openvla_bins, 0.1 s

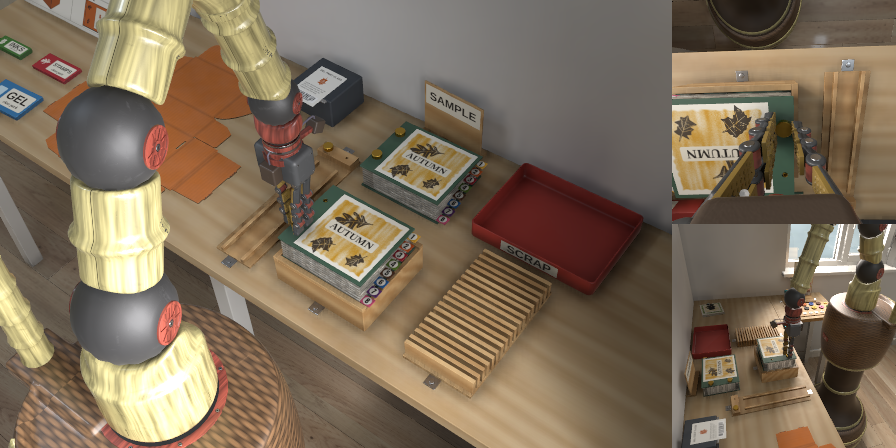R -73 -13 1555, 8 65 75, -78 -42 45, 19. Base. Camera 2075, -8 -66 -75

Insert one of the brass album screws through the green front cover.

128 129 128 128 128 128 18 128 128 128
